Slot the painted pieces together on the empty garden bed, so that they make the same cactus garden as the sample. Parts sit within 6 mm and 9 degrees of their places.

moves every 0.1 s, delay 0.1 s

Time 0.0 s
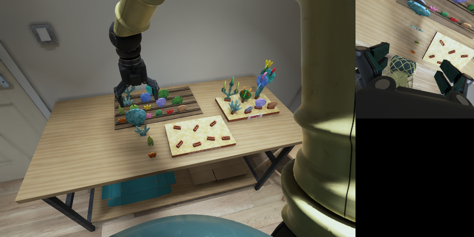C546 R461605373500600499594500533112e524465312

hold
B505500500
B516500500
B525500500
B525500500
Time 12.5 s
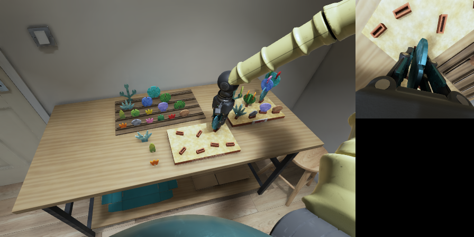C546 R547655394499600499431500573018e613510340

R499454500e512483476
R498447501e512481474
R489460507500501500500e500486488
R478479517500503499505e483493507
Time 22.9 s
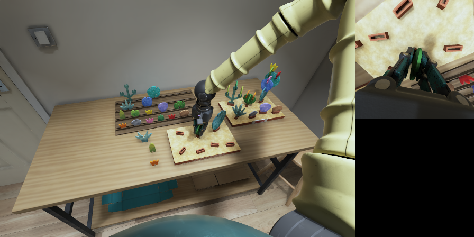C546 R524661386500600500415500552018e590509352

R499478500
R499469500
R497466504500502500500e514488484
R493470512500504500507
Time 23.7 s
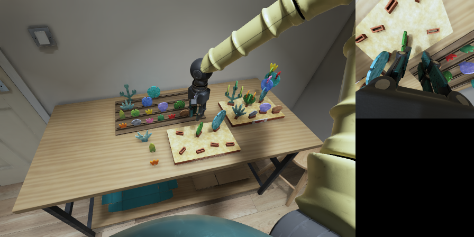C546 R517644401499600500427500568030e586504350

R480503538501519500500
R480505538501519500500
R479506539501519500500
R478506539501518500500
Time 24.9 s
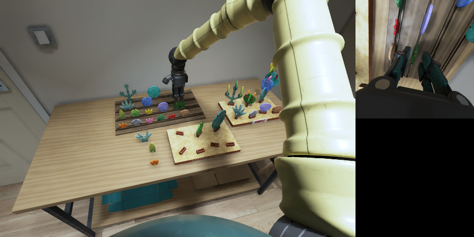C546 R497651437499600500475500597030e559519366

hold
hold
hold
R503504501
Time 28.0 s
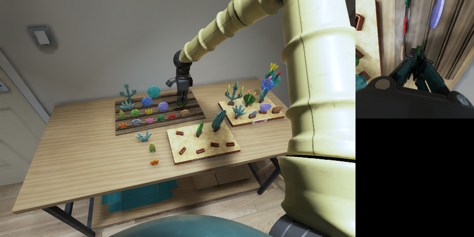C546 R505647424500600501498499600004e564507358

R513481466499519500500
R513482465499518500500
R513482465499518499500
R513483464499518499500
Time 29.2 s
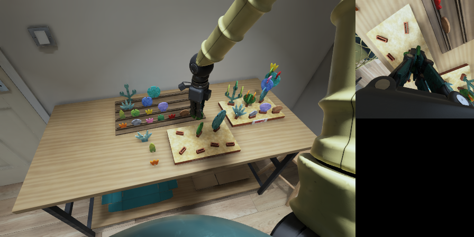C546 R518637390500600500552500585004e562481336

hold
hold
hold
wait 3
R506500495
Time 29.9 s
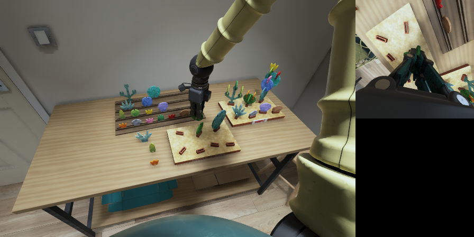C546 R518637390500600500553500585004e562481336

R512502492
R513506491
R510509494
R505511496499500500500
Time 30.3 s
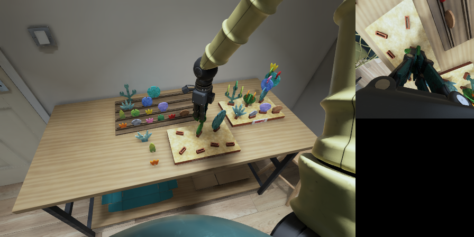C545 R523639387500600500552500585004e564481336

R501511499
R500512500
R500512500
R500511500
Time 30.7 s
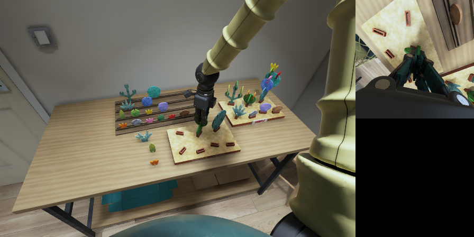C546 R524645386500600499552501585004e563484339

R500511499
R500510499
R499507500
R499504500
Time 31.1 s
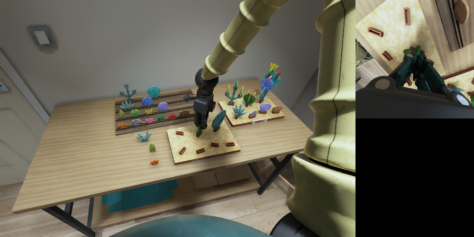C546 R524649386500600499553501585004e560486342

hold
hold
hold
R500504500
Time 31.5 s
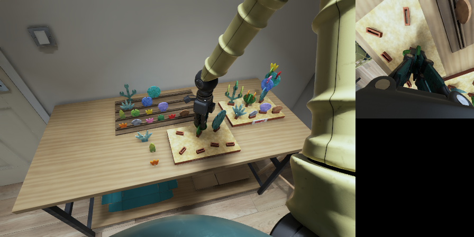C546 R524650386500600499553501585004e560486342

R500508500
R500510500
R499510500
R499510499
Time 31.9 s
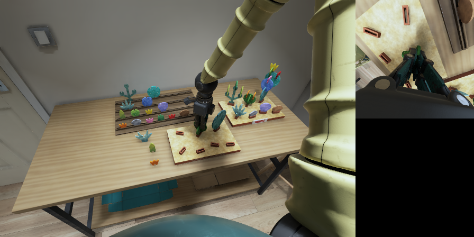C546 R524654386500600499553501585004e558489345

R500510499
R500506500
hold
hold
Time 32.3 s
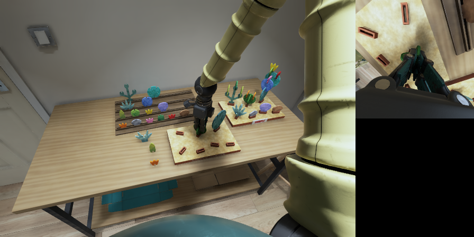C545 R524657386500600499553501585004e557490346

hold
R500501500500500500512
hold
hold
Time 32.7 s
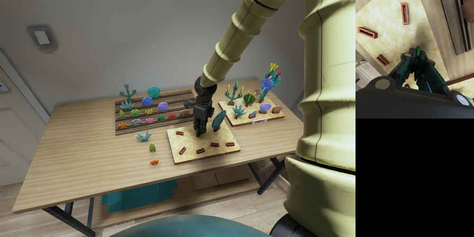C546 R524657386500600499553501585018e557490346

hold
hold
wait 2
R499496500
R499490500
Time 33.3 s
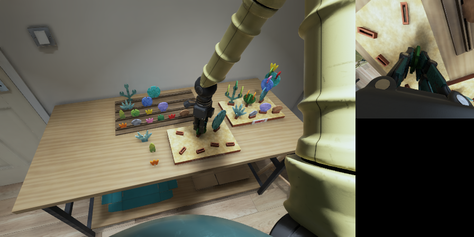C546 R524656386500600499553501585018e557490346

R500479499
R499470498
R490475492500497500500
R480486486500494500506
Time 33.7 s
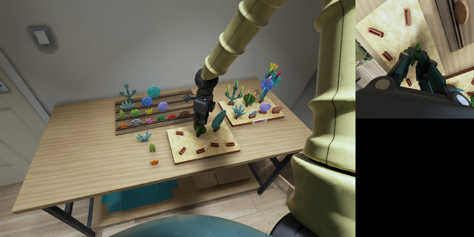C545 R521645384499600500550501587018e560484340

R469497479500490500500e482494496
R460503472500486500509e474497499
R458507469500484500500
R460508470500483500500
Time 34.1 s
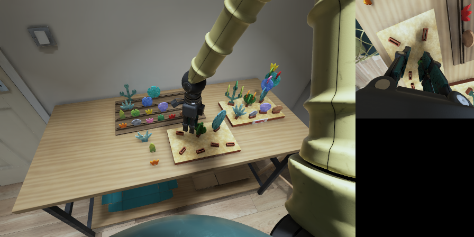C546 R504647372500600500530500595030e548482338

R464509474500484500500
R467509476500484501500
R464510475500483501500
R461511472499482500500
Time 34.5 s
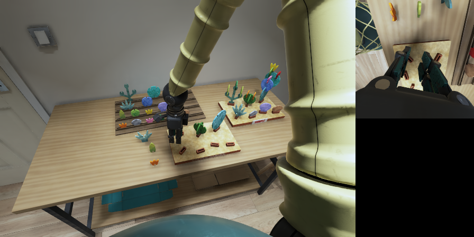C546 R491651363500600500509500600030e532483338

R460511471499483500500
R463511473500485501500
R469511477500487501500
R474510481500490501500
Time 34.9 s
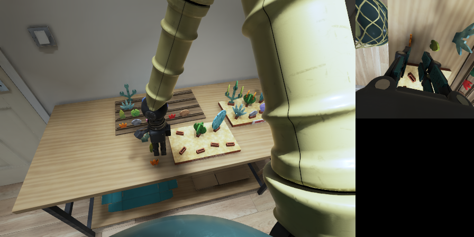C546 R474656350500600500483500599030e516486337

R480509486500494501500
R487508490500496500500
R493506495
R498503498
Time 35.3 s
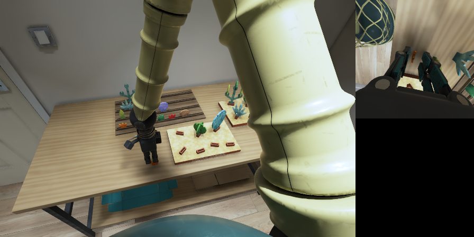C546 R469659347500600500478500598030e507488335

R500501500
hold
hold
hold
hold
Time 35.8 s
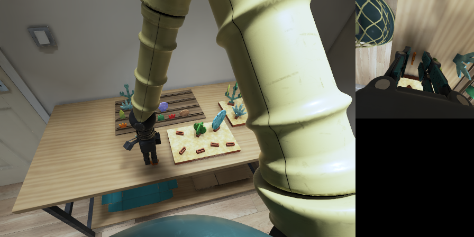C546 R469660347500600500478500598030e507488335

R504504501
R508509502
R507513501
R504515501
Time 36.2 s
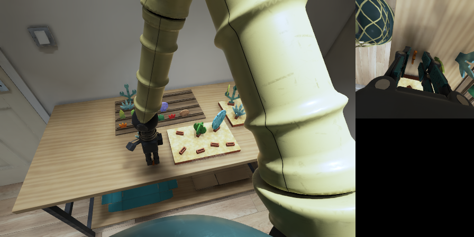C546 R471664347500600500478500598030e504490336

R501512500
R500507500
R500503500
R500501500
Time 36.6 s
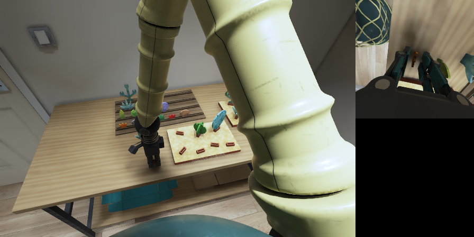C546 R471667347500600500478500598030e501493337

hold
R500500500500499500470
hold
hold
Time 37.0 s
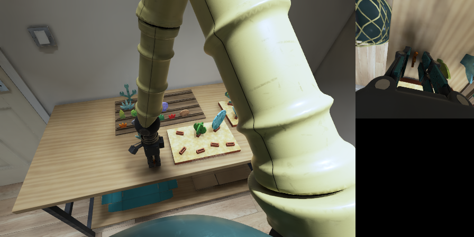C546 R471667347500600500477500597004e501493337

hold
hold
hold
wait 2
R500496499
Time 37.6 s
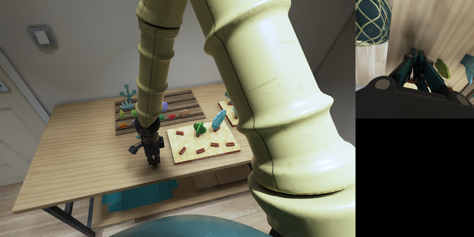C546 R471667347500600500477500597004e501493337

R500492500
R501485501
R504480503500498500500e531488503
R513475509500493500500e548487507
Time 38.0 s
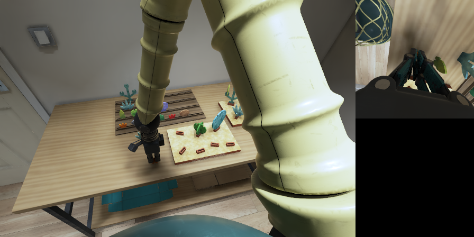C545 R473659349500600500475500597004e509489337

R522474516499489500500e560488510
R529475523499486500500e568493512
R532478526500483500500e571498512
R533482526500482500500
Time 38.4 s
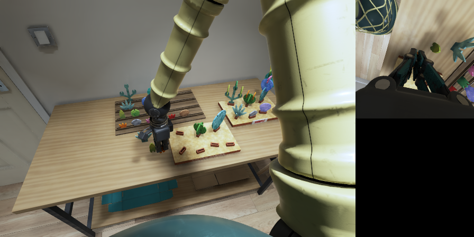C546 R486649358499600499453500588004e538486342

R533484526500482499500
R533486526501482499500
R533486526501481500500
R533487527500482500500
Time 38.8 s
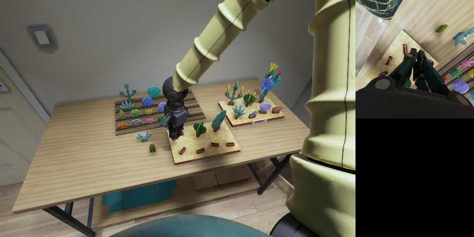C546 R501643370499600500430499572004e566489343

R534488527500483499500
R532490525500485499500e546513496
R528491522501488499500e539512496
R521495516501492499500
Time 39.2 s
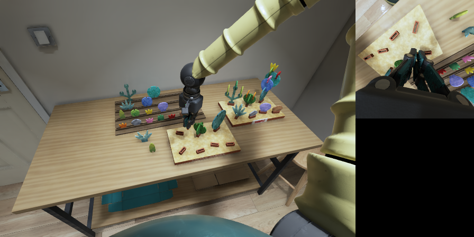C546 R513639379499600499418500557004e588495342

R514498512500495499500
R507501507
R502502503
R500501500501500500500
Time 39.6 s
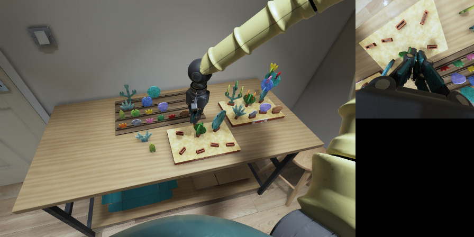C546 R517639383500600499415501553004e592497342

hold
hold
R500500500
hold
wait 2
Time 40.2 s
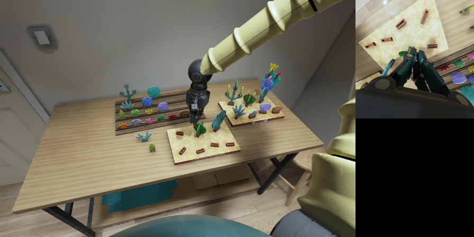C546 R517639383500600500415500553004e592497342

R503500506
R507501512
R508505513
R506509511500499500500
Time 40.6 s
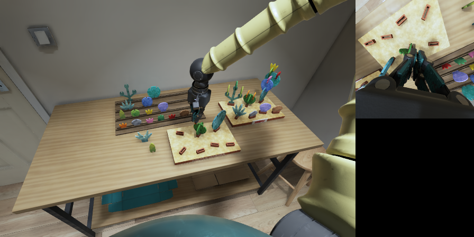C546 R519640387500600500415500553004e594499343

R503511506
R500511502
R499509499
R500507499
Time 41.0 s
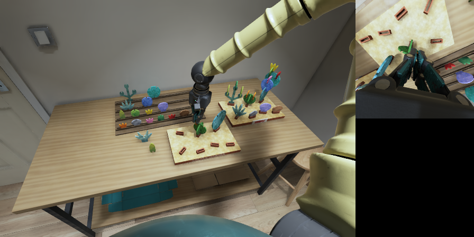C546 R520645389500600500415500552004e592501345

R500504500
hold
hold
hold
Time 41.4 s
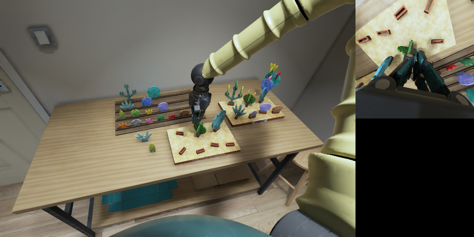C546 R520646389500600500415500552004e592501346

hold
R500504499
R500508499
hold
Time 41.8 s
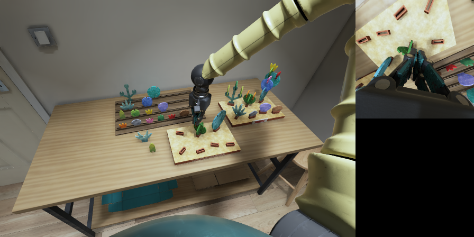C546 R520648389500600500415500552004e591502347

R499501500
hold
hold
R500500500500500500512
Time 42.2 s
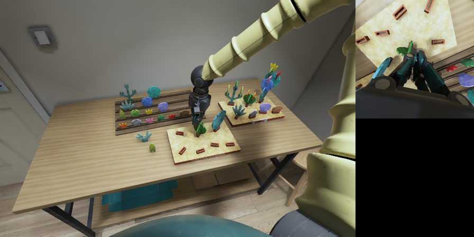C546 R520648389500600500415500552004e591502347

hold
hold
hold
hold
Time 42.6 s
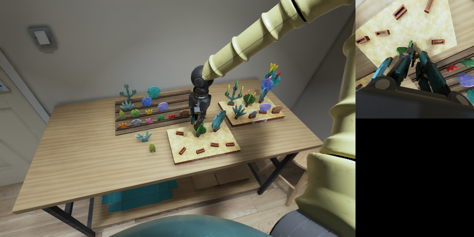C546 R520648389500600500415500552018e591502347

hold
R500496500
R499491500
R495485500500501500500e505496494
R488483501500502500503
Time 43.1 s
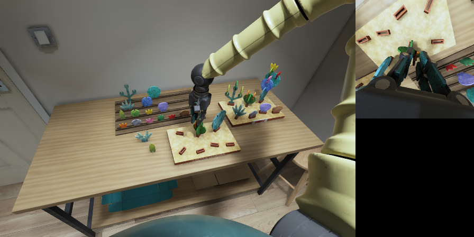C546 R519643389500600500415500553018e592501345

R471488503500505500500
R453495505500508500508
R444502506500510500500
R443505506500512500503e447502517
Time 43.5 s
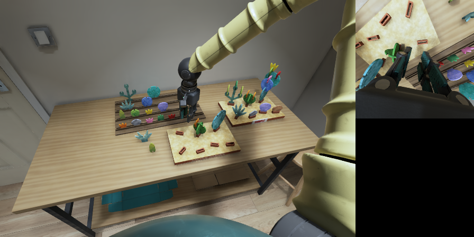C546 R499642391500600500423500564029e576498349

R446507505500513500500
R447509505500513501500
R446510506500514501500
R446509506500514501500
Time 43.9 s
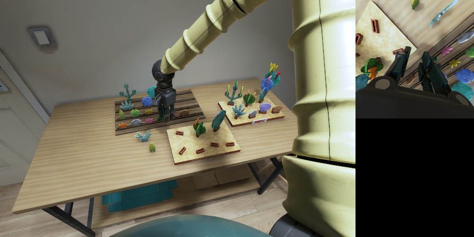C546 R478645393500600499436501577029e552501355

R447508506501514501500
R448508506501514501500e452512505
R447509506500514500500e453515504
R445510506500514500500e452516503
